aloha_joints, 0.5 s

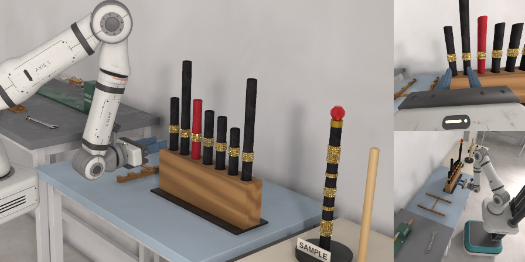R joints 50 50 145 -34 -107 -9, 447 -273 172, 95 -30 7, -30 -95 0, 37. Torso joints 488. Camera -929 -1235 720, 82 50 -29, 53 -85 3
[0.870, 0.879, 2.531, -0.592, -1.864, -0.150, 0.34, 0.488]

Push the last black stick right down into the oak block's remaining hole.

[0.969, 0.919, 2.502, -0.710, -1.933, -0.182, 0.34, 0.488]
